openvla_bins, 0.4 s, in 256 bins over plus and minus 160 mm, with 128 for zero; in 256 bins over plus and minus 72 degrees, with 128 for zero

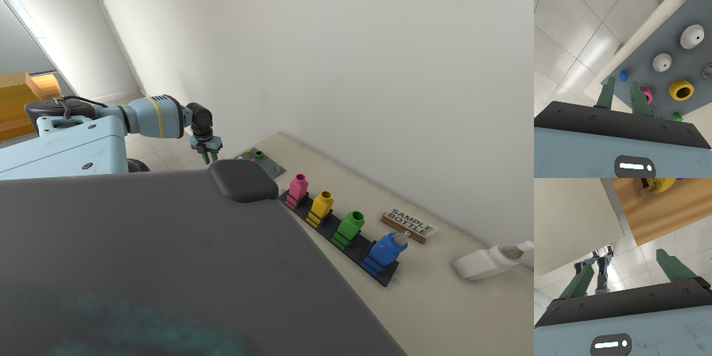R 412 395 48, 1 69 72, 52 61 -59, 110. L -235 -68 752, -1 69 73, 97 20 -17, 28. Base. Head 58 47. Camera 558, 0 -69 -73

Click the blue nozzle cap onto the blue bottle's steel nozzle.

128 128 128 128 128 128 255 128 147 147 128 128 128 65 128 128 128 128 128
